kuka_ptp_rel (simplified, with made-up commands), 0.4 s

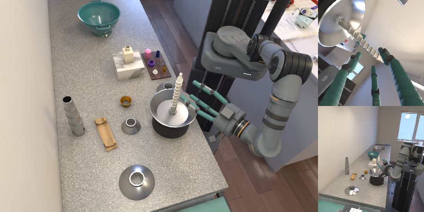R joints -47 47 54 96 -103 127 113, 407 -129 262, -55 -83 -8, 83 -55 6, 65. Torso joints 864. Base. Camera 978 -176 912, -60 -7 -80, -21 97 8

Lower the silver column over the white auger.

PTP_REL {A1 -1.22, A2 3.13, A3 -19.51, A4 2.71, A5 1.83, A6 -7.12, A7 -2.28}
